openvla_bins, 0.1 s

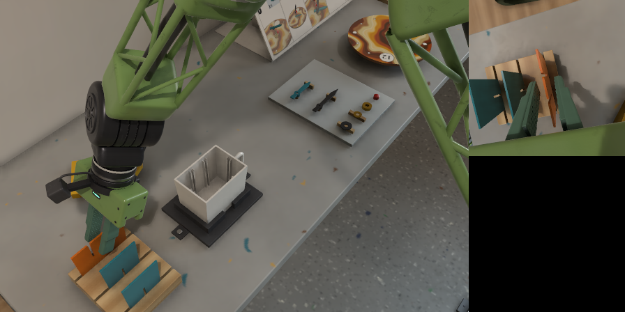R -217 144 770, -28 83 48, -75 -50 42, 23. Camera 743, 0 -65 -76

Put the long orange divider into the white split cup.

128 128 128 128 128 128 5
